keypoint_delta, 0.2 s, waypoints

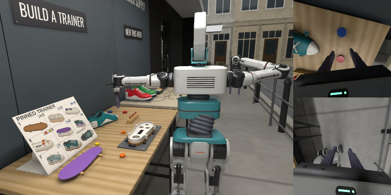R 680 334 1506, 0 100 0, 85 0 -52, 51. L -268 459 1688, 1 100 -1, -5 1 100, 64. Base. Camera 526, -1 23 97, 100 3 0

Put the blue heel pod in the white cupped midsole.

R500500500496500503504500498 L457506510496499502497500502 B500500500
